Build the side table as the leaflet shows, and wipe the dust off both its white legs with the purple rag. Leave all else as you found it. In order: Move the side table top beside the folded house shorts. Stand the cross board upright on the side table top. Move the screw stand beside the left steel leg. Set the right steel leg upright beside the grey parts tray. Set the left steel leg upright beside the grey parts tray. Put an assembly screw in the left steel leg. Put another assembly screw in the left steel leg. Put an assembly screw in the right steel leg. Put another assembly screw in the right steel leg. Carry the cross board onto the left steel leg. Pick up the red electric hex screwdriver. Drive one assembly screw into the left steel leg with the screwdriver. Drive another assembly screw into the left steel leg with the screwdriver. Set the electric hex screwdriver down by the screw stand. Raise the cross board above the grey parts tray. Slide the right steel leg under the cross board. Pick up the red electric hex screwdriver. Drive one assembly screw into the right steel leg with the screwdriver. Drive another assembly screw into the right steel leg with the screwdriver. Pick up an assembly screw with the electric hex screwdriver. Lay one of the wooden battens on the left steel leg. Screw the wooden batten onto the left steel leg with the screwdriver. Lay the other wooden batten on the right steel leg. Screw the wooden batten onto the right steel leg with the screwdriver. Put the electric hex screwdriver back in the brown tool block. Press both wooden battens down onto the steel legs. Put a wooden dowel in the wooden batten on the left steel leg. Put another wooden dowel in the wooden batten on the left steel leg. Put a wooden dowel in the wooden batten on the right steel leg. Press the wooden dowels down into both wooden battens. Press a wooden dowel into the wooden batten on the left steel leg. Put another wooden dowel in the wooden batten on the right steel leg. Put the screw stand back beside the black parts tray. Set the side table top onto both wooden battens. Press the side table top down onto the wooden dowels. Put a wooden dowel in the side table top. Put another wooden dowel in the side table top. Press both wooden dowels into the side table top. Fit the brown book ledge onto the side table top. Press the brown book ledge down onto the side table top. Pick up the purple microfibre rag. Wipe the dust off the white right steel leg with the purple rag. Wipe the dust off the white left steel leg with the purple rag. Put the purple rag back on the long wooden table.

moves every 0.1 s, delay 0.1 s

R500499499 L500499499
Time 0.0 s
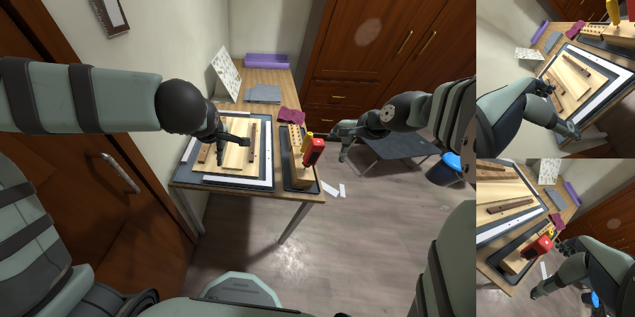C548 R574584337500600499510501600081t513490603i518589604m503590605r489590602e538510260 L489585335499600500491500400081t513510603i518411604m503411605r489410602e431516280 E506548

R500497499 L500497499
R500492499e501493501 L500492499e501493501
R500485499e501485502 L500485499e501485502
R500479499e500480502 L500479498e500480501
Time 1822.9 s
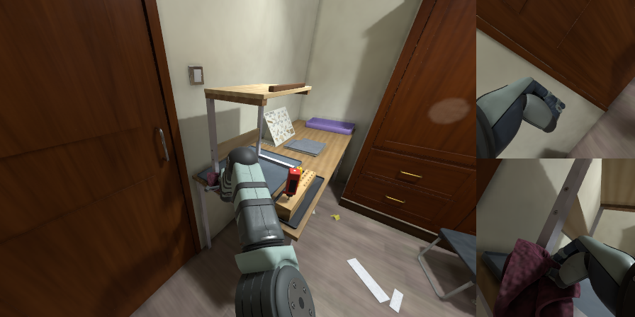C528 R476627434465562570521432570002t512523603i518536603m503538606r489539602e505556349 L361609217485598515568521429000t518463568i515463603m505464562r491466556e431535150 E431529

R513506491491501494500
R517505488494500496500
R517505488495500498500
R508506496497500499500
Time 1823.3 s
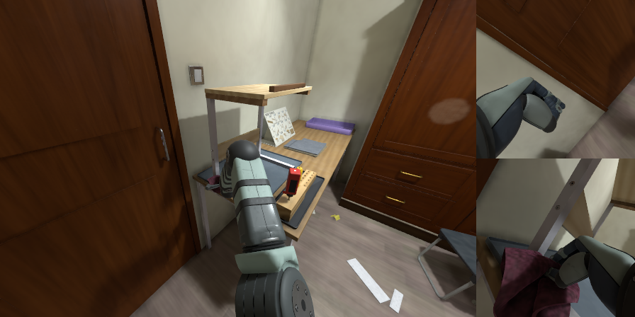C528 R480627430471572563516439578002t512523603i518536603m503538605r489539603e505550346 L361609217485598515568521429000t518463568i515463603m505464562r491466556e432535150 E431529

R497506504500500500500
R491505510501501500500
R491505510
R502505501499500500500
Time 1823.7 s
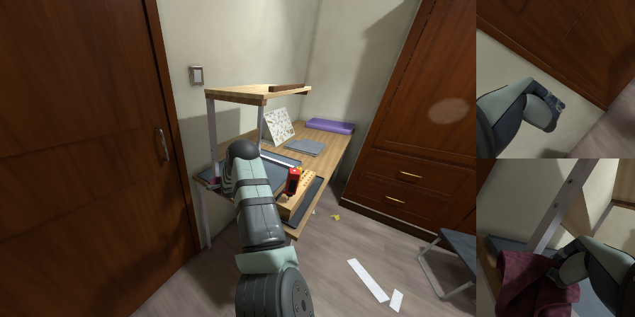C528 R479627432472573563516439578002t512523603i518536603m503538605r489539602e505551347 L361609217485598515568521429000t518463568i515463603m505464562r491466556e431535150 E431529

R515505489497499500500
R525506480496499499500
R531505475495498498500
R534506474494498498500
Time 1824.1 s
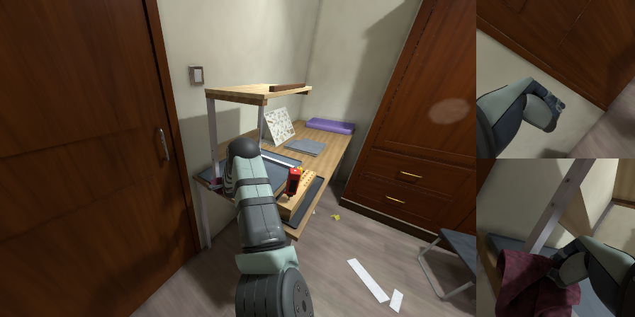C528 R485628426471575560515442580002t512523603i518537603m503538605r489539603e505545343 L361609217485598515568521429000t518463568i515463603m505464562r491466556e432535150 E431529

R535506474494498498500
R535506473494498498500
R535507473494499498500 L501499501
R534507473494499499500e498502501
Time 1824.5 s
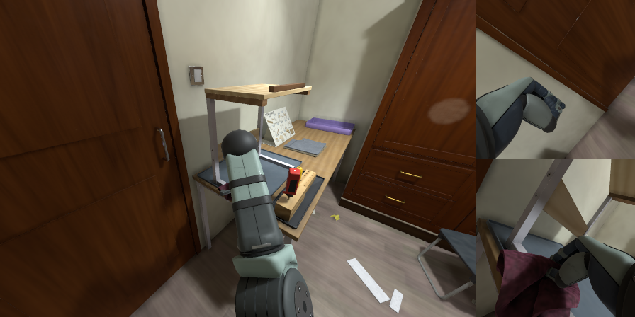C528 R499628414472580553510447584001t512523603i518536603m503538605r489539602e502541340 L361609217485598515568521429000t518463568i515463603m505464562r491466556e431535150 E431529

R534507473494498499500m502485490e503505504
R535507474494498498500e508509507
R535507474494499498500
R531507476495499499500
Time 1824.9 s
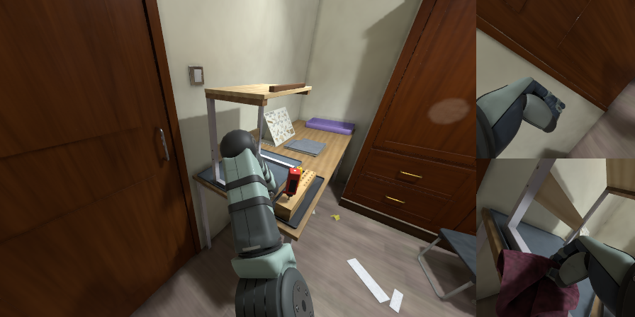C528 R513628403472584547507453588002t512523603i518536603m504538605r489539602e504542342 L361609218485598515568521429000t518463568i515463603m505464562r491466556e432534150 E431529

R525507481496499499500
R512507493
R498507504499500500500
R489506511500500501500
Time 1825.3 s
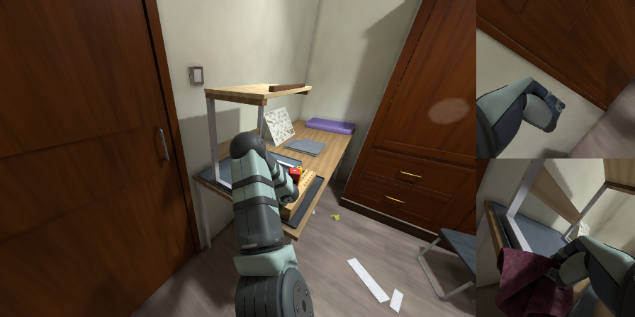C528 R519628397473586544506456590001t512523603i518536603m504538605r490538602e507543343 L361608218485598515568521429000t518463568i515463603m505464562r491466556e431535150 E431529

R485506513501500501500
R493506507
R502504499
R505505497
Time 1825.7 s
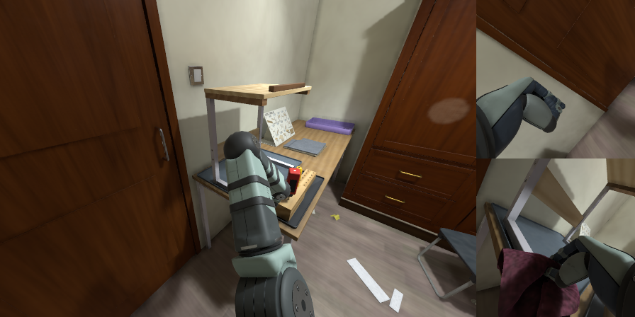C528 R516628400472585545506455589001t512523603i518536603m504538605r490538602e505543342 L361609218485598515568521429000t518463568i515463603m505464562r491466556e432534150 E431529

hold
R503505499499501500500
hold
R502505500
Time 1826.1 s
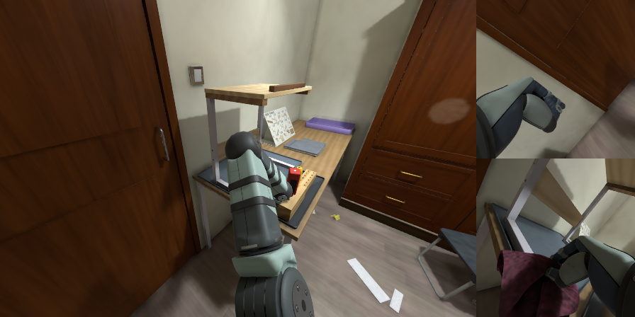C528 R516628400473585545507455589001t512523603i518536603m504538605r490538602e505543342 L361608218485598515568521429000t518463568i515463603m505464562r491466556e432534150 E431529

hold
R503505499499500500500
R510505493498500500500
R516505489498500500500
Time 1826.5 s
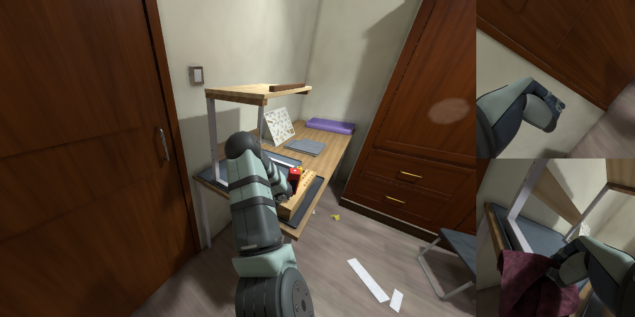C528 R518628399473586544506456590001t512523603i518536603m504538605r490538602e506543342 L361609217485598515568521429000t518463568i515463603m505464562r491466556e432534150 E431529

R510505494
R499505502500500500500
R486505513502501501500
R474505522503501502500
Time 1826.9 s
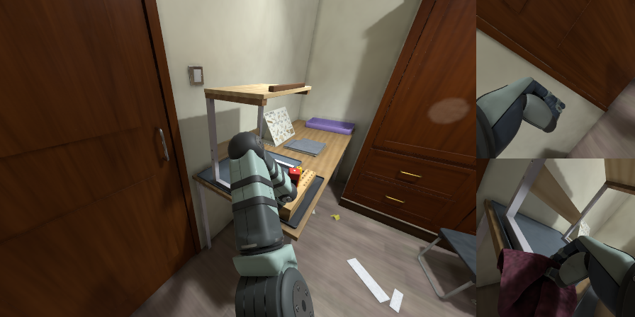C528 R517628400473585545507455589001t512523603i518536603m504538605r490538602e505543343 L361608218485598515568521429000t518463568i515463603m505464562r491466556e431535150 E431529

R468505527504502502500
R468504528504502502500
R468504528504502502500
R468504527505502502500
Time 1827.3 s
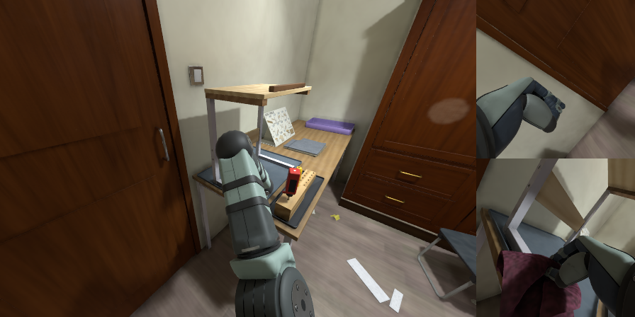C528 R504628411472582550510450586001t512523603i518537603m504538605r490538602e499542340 L361609218485598515568521429000t518463568i515463603m505464562r491466556e431535150 E431529

R468504527505502502500
R469504528505502502500
R469503527504502502500
R469503527504503502500
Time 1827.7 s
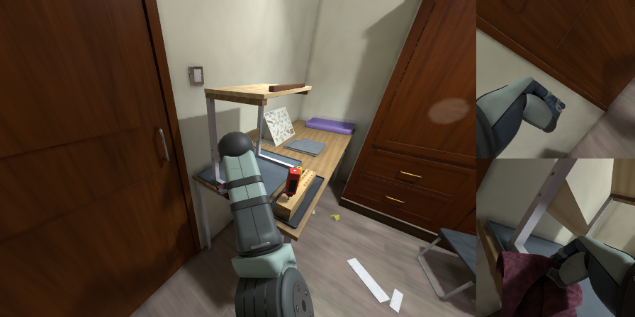C528 R490628422472577557512444582002t512523603i518537604m504538605r489539602e501544342 L361608218485598515568521429000t518463568i515463603m505464562r491466556e431534150 E431529

R470503526505503503500
R474503523505502503500
R486503514
R500503502500500500500
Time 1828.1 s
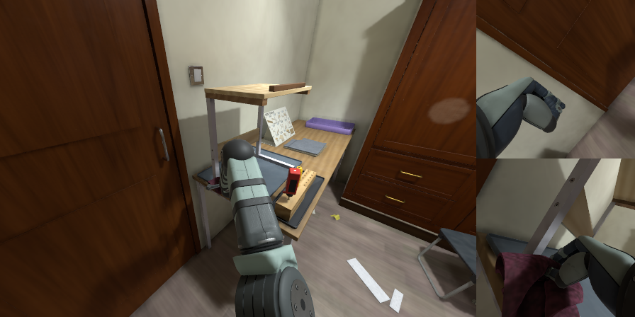C528 R480628431472573562516440578002t512523603i518537604m504538605r489539602e502550345 L361608217485598515568521429000t518463568i515463603m505464562r491466556e432534150 E431529

R514503489498499500500
R526504479496499499500
R532504474495498499500
R534504473495498499500
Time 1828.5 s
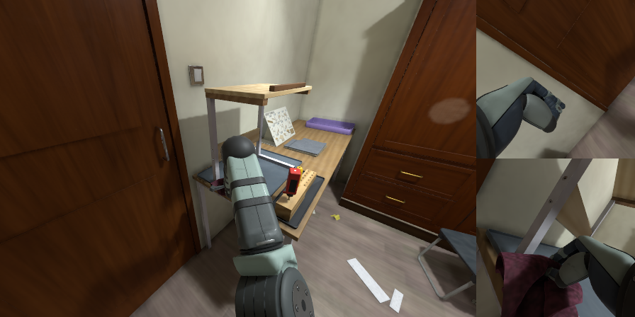C528 R488628424472576558514443581002t512523603i518537604m504538605r489539603e502545342 L361608217485598515568521429000t518463568i515463603m505464562r491466556e432534150 E431529

R534505474495498498500
R533505474494498498500
R534505473494498499500e496499499
R534505473494499499500e500503503
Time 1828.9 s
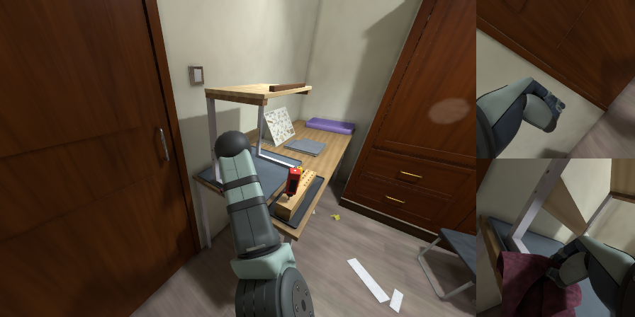C528 R500628414472581552510449585002t512523603i518537603m504538605r489539603e499542340 L361608217485598515568521429000t518463568i515463603m505464562r491466556e432534150 E431529

R535505473494499498500e503506505
R534505474494498498500
R532505475495498499500
R528505478496498499500
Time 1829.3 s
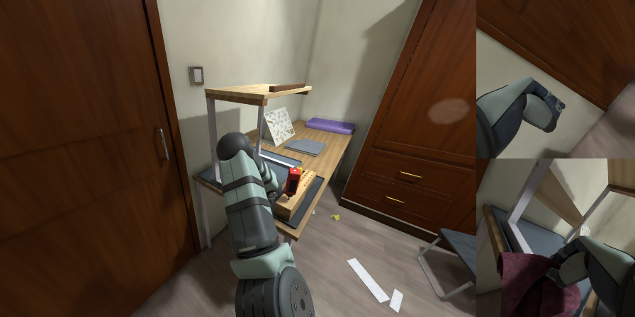C528 R515628401473585545507455589002t512523603i518537603m504538605r489539602e502544342 L361609218485598515568521429000t518463568i515463603m505464562r491466556e432535150 E431529

R520505485496499500500
R512505491
R507505496
hold
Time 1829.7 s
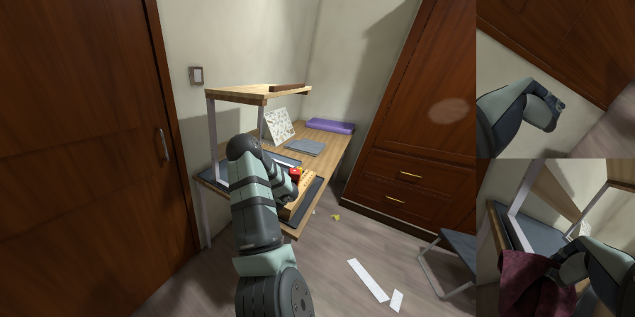C528 R520628396473587542505458591002t512523603i518537603m504538605r489539602e506545344 L361609218485598515568521429000t518463568i515463603m505464562r491466556e431535150 E431529

hold
hold
R501503500500502499500
R500501501500504499500
R496496503501509498500
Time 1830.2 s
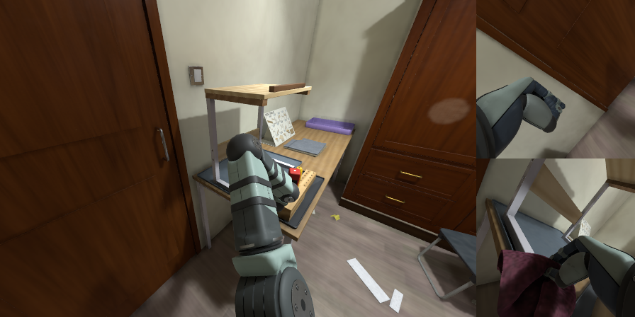C528 R520628396474587543507458590002t512523603i518537603m504538605r489539602e503544342 L361609217485598515568521429000t518463568i515463603m505464562r491466556e431535150 E431529

R493490505503513497500e448489476
R490487505504515497500e435497469
R489486504504515497500e434506465
R490484503505514496500e443509465
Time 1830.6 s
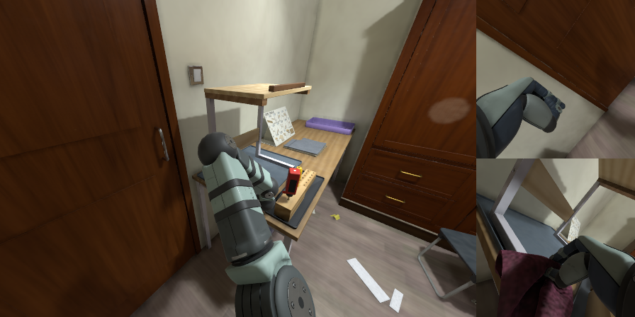C528 R518625398485586548520455587002t512523603i518537603m504538605r489539602e486542334 L361609217485598514568521429000t518463568i515463603m505464562r491466556e431534150 E431529

R489488501505516495500e450517467
R485496498505519495500e451526467
R480503494505520494500m502484489e454533466
R478509491505520494500
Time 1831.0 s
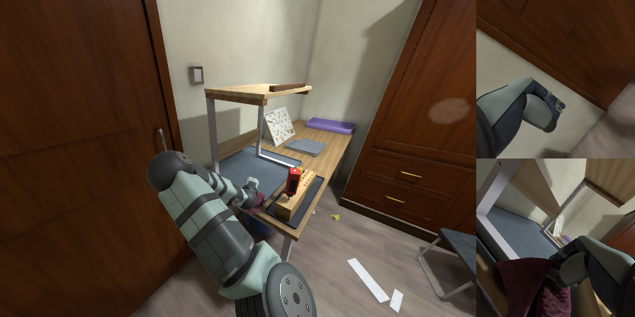C528 R514621398504584554536448578002t511523603i518537603m504539606r489539602e464548320 L361608217485598514568521429000t518463568i515463603m505464562r491466556e432534149 E431529

R482513490505518494500
R488515492504515495500
R496515496502510497500
R504515500501505499500
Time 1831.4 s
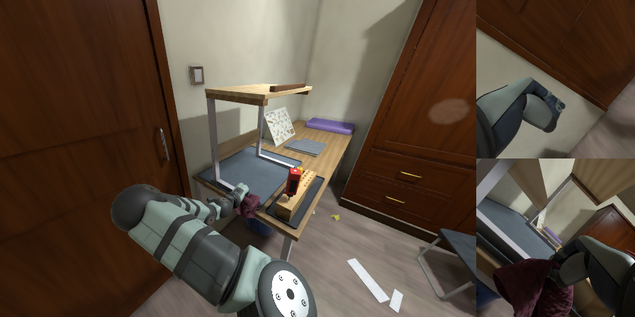C528 R507627395527579556551439561002t511523603i518536603m503539606r489539602e452563309 L361609217485598514568521429000t518463568i515463603m505464562r491466556e432534149 E431529

R510514500
R513511498
R516507494
R520505489
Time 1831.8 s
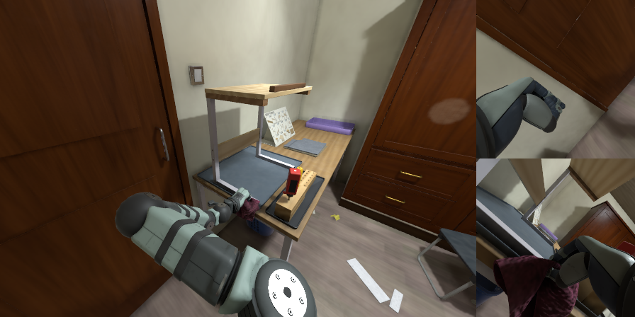C528 R510631394529578556552438559002t510523603i518537603m503539606r490538602e452567312 L361609217485598515568521429000t518463568i515463603m505464562r491466556e432534149 E431529

R518505489499501500500
R513504493
R504504502
R493503511500500500500
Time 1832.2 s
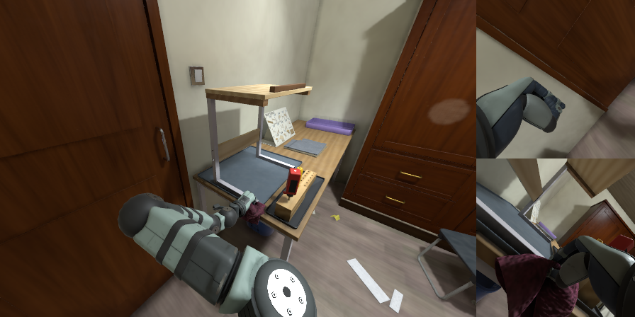C528 R516632390529578555552439559002t510523603i518537603m503539606r490537602e452568313 L361609217485598515568521429000t518463568i515463603m505464562r491466556e432535150 E431529

R485503516
R482503519
R487503515500499501500
hold
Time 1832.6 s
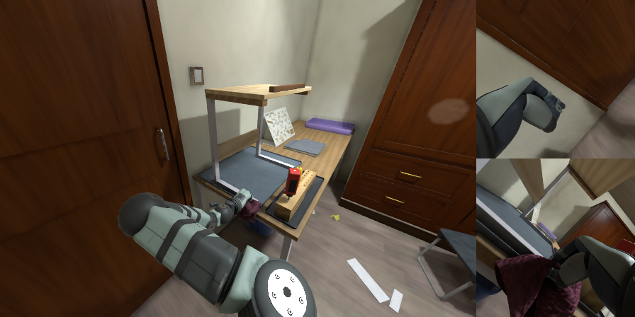C528 R509632396530578555552438559002t510523603i518537603m503539606r490538602e452567313 L361609218485598515568521429000t518463568i515463603m505464562r491466556e432535150 E431529

R505504498
R514504491
R520504487
R521503486499500500500
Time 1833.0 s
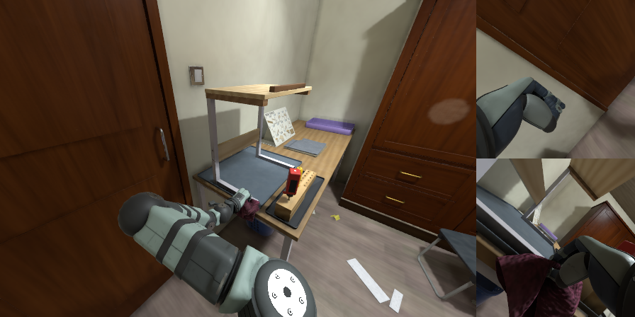C528 R512632394529578556552438559002t510523603i518537603m503539606r490537602e452568313 L361609217486598515568521429000t518463568i515463603m505464562r491466556e432535150 E431529

R512503493
R499503505500500500500
R486503516
R475503524
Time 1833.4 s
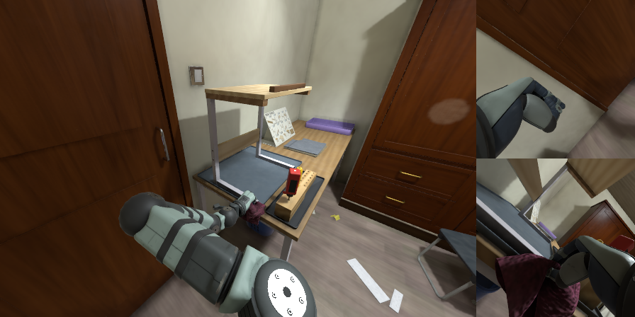C528 R515632391530578555552438559002t510523603i518537603m503539606r490538602e452568313 L361609218485598515568521429000t518463568i515463603m505464562r491466556e432535150 E431529

R470503528501499501500e499505500
R470503528e499508501
R470503528
R470503528501500501500
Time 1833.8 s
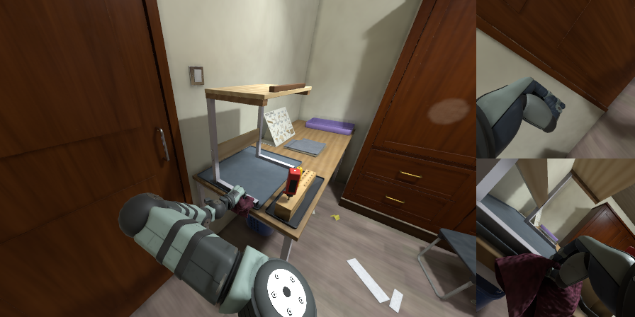C528 R501632403529577556552438559002t510523603i518537603m503539606r490538602e452569314 L361609218485598515568521429000t518463568i515463603m505464562r491466556e432534150 E431529

R470503528
R471504527501499501500
R472503526
R473503525500499501500
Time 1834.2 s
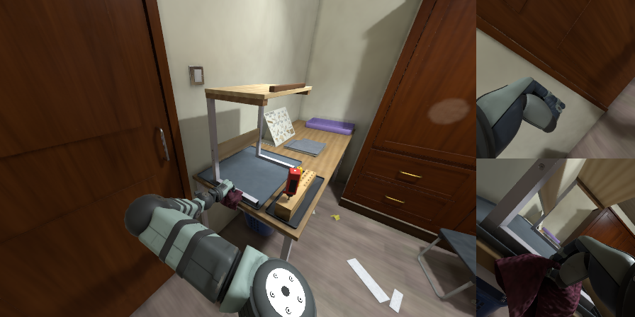C528 R490632413529577557553437557002t510523603i518537603m503539606r490538602e452572316 L361609218485598515568521429000t518463568i515463603m505464562r491466556e432534150 E431529

R473503525500499501500
R474503525501499501500
R474503525
R474503525
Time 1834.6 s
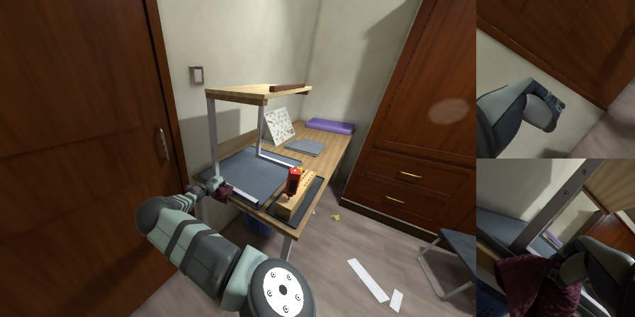C528 R477632424528576558553437557002t510523603i518537603m503539606r490538602e455579321 L361609217485598515568521429000t518463568i515463603m505464562r491466556e432534150 E431529

R474503524500499501500
R476504522501499501500
R483503517
R490503511
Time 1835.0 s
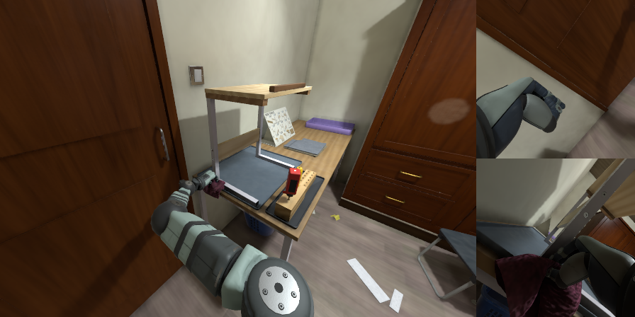C528 R466632433527576559553437556002t510523603i518537603m503539606r489538602e459589327 L361609217485598515568521429000t518463568i515463603m505464562r491466556e432534150 E431529

R495503506
hold
hold
hold
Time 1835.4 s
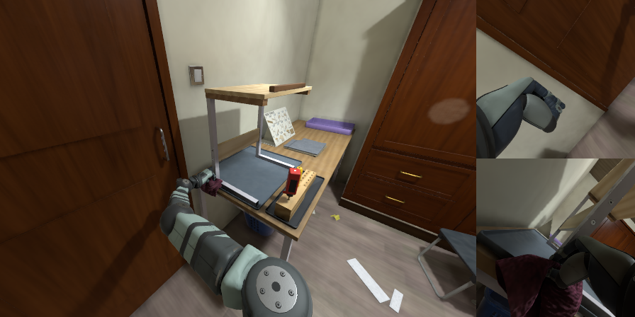C528 R464632435527576559553437556002t510523603i518537603m503539606r489538602e460591328 L361609217485598515568521429000t518463568i515463603m505464562r491466556e432534150 E431529

hold
R503503500
R506503498
R511504493
R517504489
R521504486499500500500i495474481
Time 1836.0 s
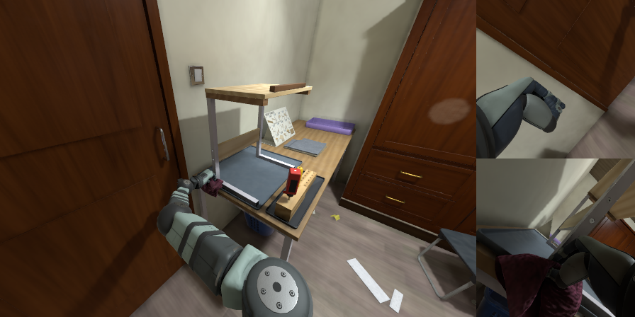C528 R466632433526576560553437556002t510523603i518537603m503539606r490538602e458586326 L361609217485598515568521429000t518463568i515463603m505464562r491466556e432534150 E431529

R520504487
R511504494
R501504503
R492504511
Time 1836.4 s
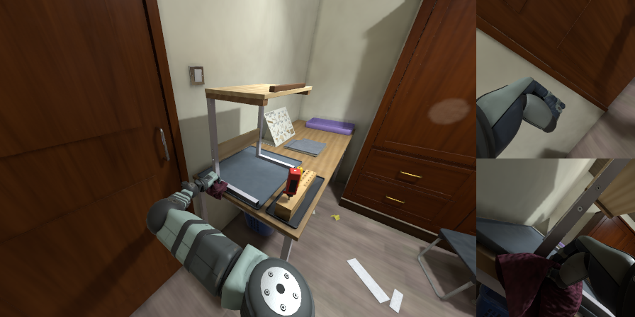C528 R471632429526576559553437557002t510523603i518537604m503539606r490538602e457582324 L361609217485598515568521429000t518463568i515463603m505464562r491466556e432534150 E431529

R485504516
R485505515
R491504509
R506504498
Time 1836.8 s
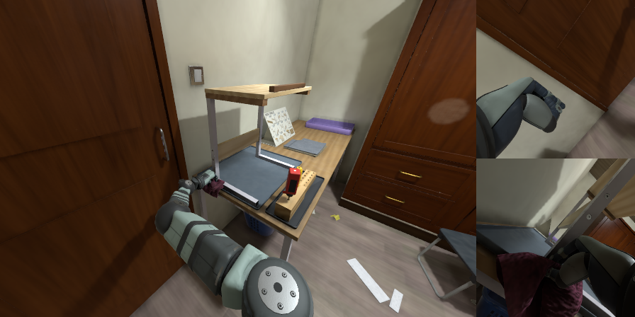C528 R466632434527576559554437556002t510523603i518537604m503539606r489538602e460589328 L361609217485598515568521429000t518463568i515463603m505464562r491466556e432534150 E431529

R518504487e489486488
R528504479499500499500e486481485
R533504475e490479486
R534504474498500499500e493479487
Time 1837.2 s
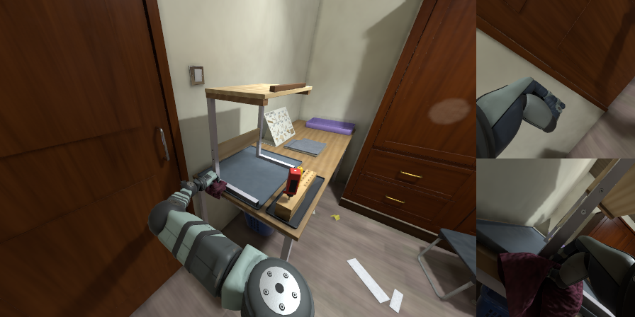C528 R473632428527576559553437557002t510523603i518537604m503539606r490538602e455580322 L361609217485598515568521429000t518463568i515463603m505464562r491466556e432534150 E431529

R533504474e494483489
R533505474e495487489
R534505474498501500500e497488492
R534504473e497490492
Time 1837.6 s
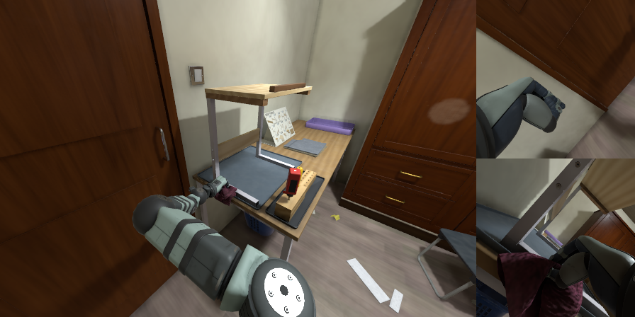C528 R485632418527576559552437557002t511523603i518537604m503539606r490538602e453574318 L361609217485598515568521429000t518463568i515463603m505464562r491466556e432534150 E431529

R534504474498500499500e498492494
R534504474498500499500e499494496
R533505475
R530505478498501500500
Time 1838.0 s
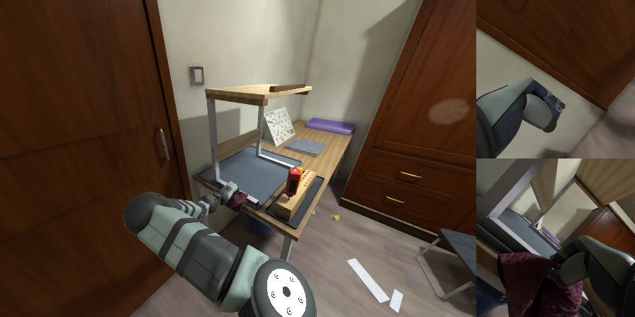C528 R500632405528577557552438558002t511523603i518537604m503539606r490538602e452568314 L361609217485598515568521429000t518463568i515463603m505464562r491466556e432534150 E431529

R523504483
R507504496
R491504510500500500500
R479504521
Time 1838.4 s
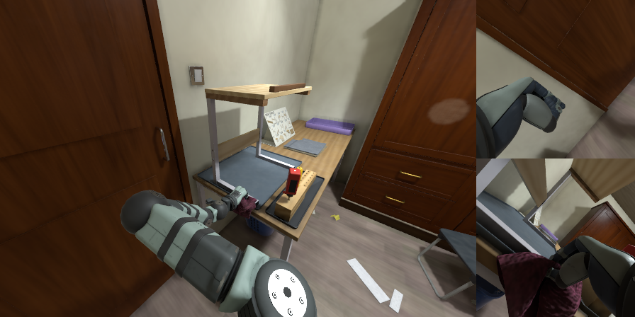C528 R506632400529578556552438558002t511523603i518537604m503539606r490538602e452568314 L361609218485598515568521429000t518463568i515463603m505464562r491466556e432535150 E431529

R472504526500499501500
R470504528
R470504529501499501500
R470504528
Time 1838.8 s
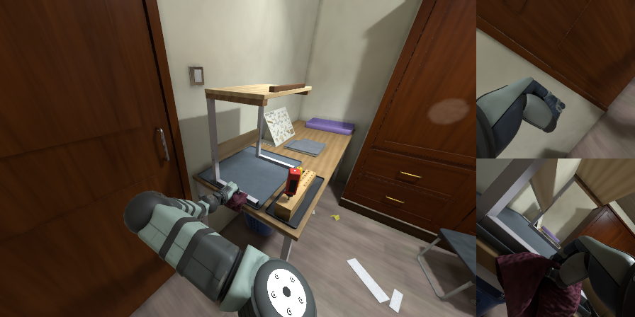C528 R494632410529577557553438558002t511523603i518537604m503539606r490538602e453570317 L361609218485598515568521429000t518463568i515463603m505464562r491466556e432535150 E431529

R471504527
R472504526500499501500
R472504526
R473504525501499501500
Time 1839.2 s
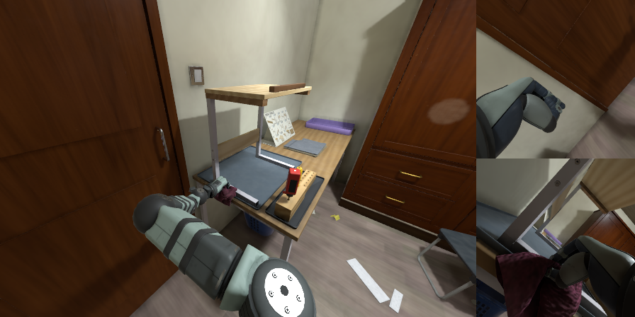C528 R481632421528577558553437558002t510523603i518537604m503539606r489538602e454576321 L361609218485598515568521429000t518463568i515463603m505464562r491466556e432535150 E431529

R473504525
R473504525
R475504524500499501500
R482504518
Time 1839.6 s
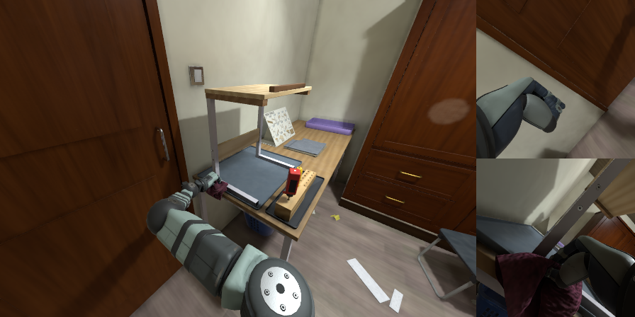C528 R469632431527576559553437557002t510523603i518537604m503539606r489538602e458586326 L361609217485598515568521429000t518463568i515463603m505464562r491466556e432535150 E431529

R491504510
R503504499
R513504491
R516504489
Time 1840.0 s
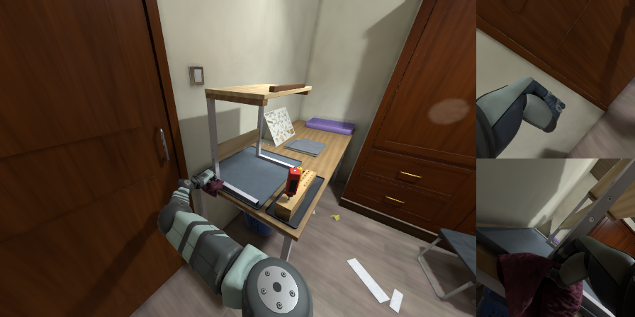C528 R466632434527576559553437557002t511523603i518537604m503539606r489538602e459588327 L361609217485598515568521429000t518463568i515463603m505464562r491466556e432535150 E431529

R512504492
R502504501
R492504510
R485504515500500500500
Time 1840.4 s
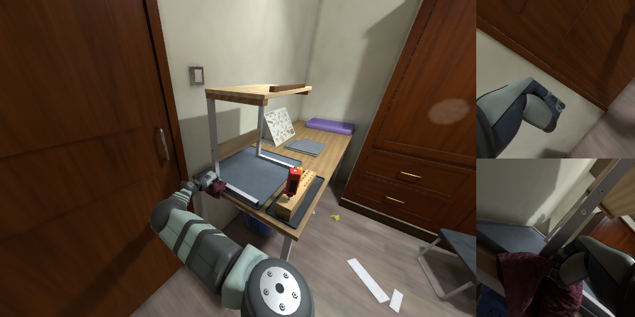C528 R469632432527576559553437557002t510523603i518537603m503539606r489539602e458586326 L361609217485598515568521429000t518463568i515463603m505464562r491466556e432534150 E431529

R484504516
R489504512
R495504507
hold
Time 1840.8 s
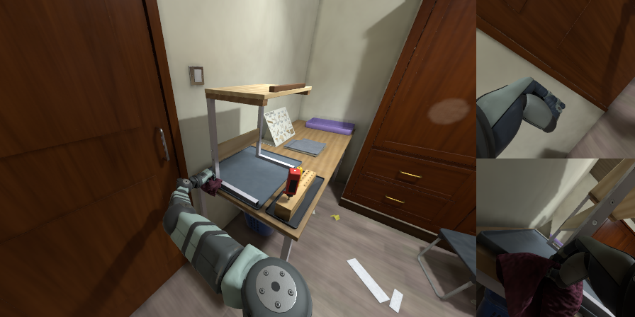C528 R463632436527576559554437556002t510523603i518537603m503539606r489538602e463593330 L361609217485598515568521429000t518463568i515463603m505464562r491466556e432535150 E431529

hold
hold
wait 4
R501502499499499499500
R501500496498499498500
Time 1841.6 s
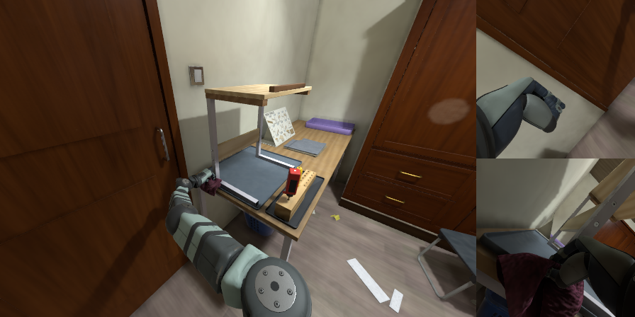C528 R462632436527576559553437557002t510523603i518537603m503539606r489539602e462592330 L361609217485598515568521429000t518463568i515463603m505464562r491466556e432535150 E431529

R500495490495498496500
R500489482493497493500
R500483475492497490500e482473476
R501481472491497489500e482474472
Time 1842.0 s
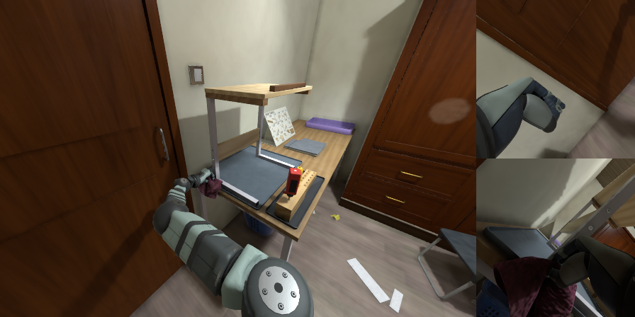C528 R463628429533578553545438564002t511523603i518536603m503539606r489539602e456583322 L361609217485598514568520429000t518463568i515463603m505464562r491466556e432534149 E431529

R504483468489497488500e484473472
R508485464488498487500e487473470
R510487461487498486500
R511487459487498485500
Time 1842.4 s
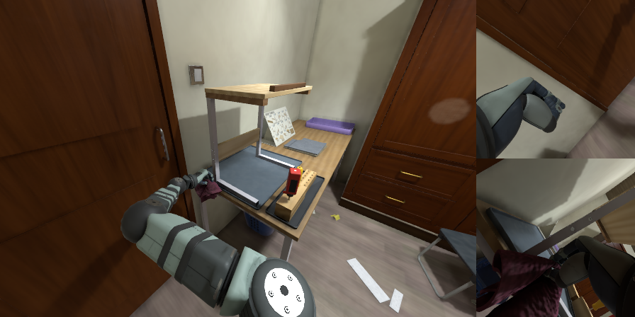C528 R465622416544579542532442575002t511523603i518536603m503539606r489539602e451573313 L361609217485598514568521429000t518463568i515463603m505464562r491466556e432534149 E431529

R512488459487497485500
R512488459487497485500
R511489462487498486500
R510490466489499488500
